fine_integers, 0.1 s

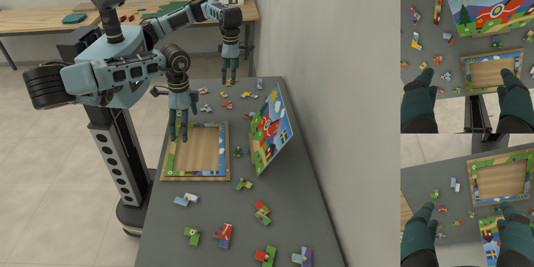R 385 -280 325, 0 0 -100, 0 100 0, 112, tips 19 -66 131, 19 66 131, -19 66 131, -19 -66 131. L 484 86 304, 0 0 -100, 0 -100 0, 112, tips 19 66 131, 19 -66 131, -19 -66 131, -19 66 131. Base. Camera 614 -888 855, -21 72 -67, 97 22 -8
38541,-27988,32507,-9,-31379,-20,11170,1856,-6584,13116,1857,6569,13122,-1857,6569,13121,-1857,-6568,13122,48406,8595,30436,-31405,-7,60,11170,1857,6610,13104,1857,-6606,13105,-1857,-6606,13105,-1857,6614,13101,0,0,0

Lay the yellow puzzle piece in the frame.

38380,-28106,32551,-4,-31386,-11,11170,1856,-6583,13116,1857,6567,13123,-1857,6567,13123,-1857,-6567,13123,48240,8480,30538,-31407,-4,41,11170,1857,6610,13104,1857,-6606,13105,-1857,-6606,13105,-1857,6614,13101,2210,-528,-775
